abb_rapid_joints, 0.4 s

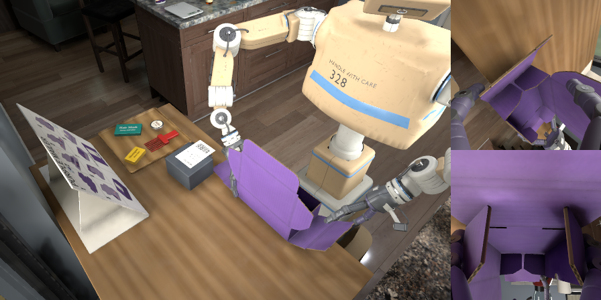R joints 88 28 -120 81 -20 27 -25, 443 -72 18, -2 71 -71, -100 -1 1, 126, tips 0 -79 144, 0 74 146. L joints 105 62 -115 132 -38 -24 -54, 422 228 115, 56 -38 -74, 71 -23 66, 101, tips 0 58 146, 0 -60 146. Torso joints 551. Base. Camera 944 376 830, -46 -54 -71, -77 64 1
T_ROB_R: MoveAbsJ [88.2,27.7,-119.6,80.9,-19.7,27.1,-25.1], vmax, fine, tool0;
T_ROB_R: g_MoveTo 126.1;
T_ROB_R: Set_thumb [0.0,-78.7,143.5];
T_ROB_R: Set_index [0.0,73.7,146.0];
T_ROB_L: MoveAbsJ [105.1,62.5,-115.0,132.1,-38.4,-24.4,-54.0], vmax, fine, tool0;
T_ROB_L: g_MoveTo 101.4;
T_ROB_L: Set_thumb [0.0,58.5,146.3];
T_ROB_L: Set_index [0.0,-59.6,146.2];
Set_torso [551.2];
Set_base [0.0,0.0,0.0];

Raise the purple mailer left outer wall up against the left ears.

T_ROB_R: MoveAbsJ [87.9,27.5,-119.7,80.9,-19.7,26.6,-25.3], vmax, fine, tool0;
T_ROB_R: g_MoveTo 120.8;
T_ROB_R: Set_thumb [0.0,-57.8,150.2];
T_ROB_R: Set_index [0.0,37.7,152.8];
T_ROB_L: MoveAbsJ [108.6,49.9,-112.6,106.8,-41.8,11.8,-50.2], vmax, fine, tool0;
T_ROB_L: g_MoveTo 97.5;
T_ROB_L: Set_thumb [0.0,58.8,145.8];
T_ROB_L: Set_index [0.0,-55.5,147.5];
Set_torso [549.7];
